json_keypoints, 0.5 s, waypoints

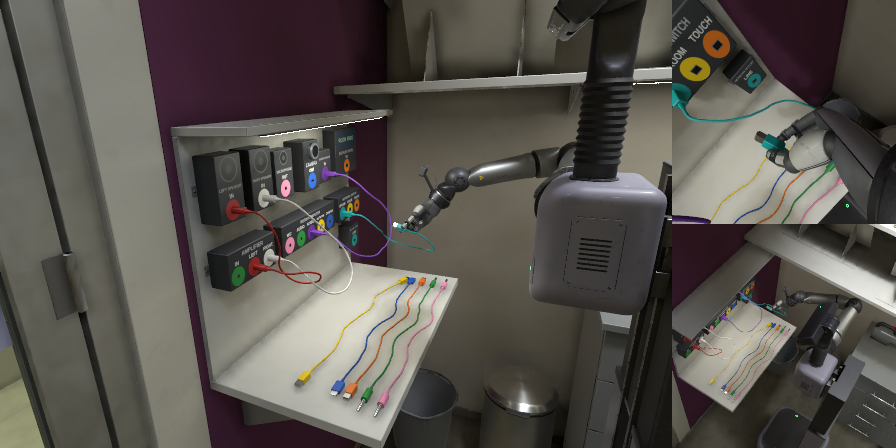R 455 -304 174, 49 75 -44, 38 -64 -67, 3, tips 14 27 104, 14 50 105, 6 37 54, -8 36 48. Base. Camera 146 765 534, 42 -86 -30, -90 -43 -4
{"arm": {"points": [396.1, -394.4, 227.0, 450.6, -296.6, 182.1, 459.5, -311.6, 166.4], "thumb": [13.8, 27.4, 104.0], "index": [13.5, 49.7, 105.0], "middle": [5.8, 37.2, 53.6], "ring": [-8.3, 36.4, 47.8]}, "base": [0.0, 0.0, 0.000]}

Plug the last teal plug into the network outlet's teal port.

{"arm": {"points": [423.0, -473.7, 181.6, 482.2, -369.1, 173.5, 484.1, -373.6, 154.1], "thumb": [14.5, 33.8, 102.1], "index": [14.5, 43.2, 103.0], "middle": [5.8, 37.1, 53.7], "ring": [-8.2, 36.4, 47.9]}, "base": [0.2, -0.2, 0.000]}
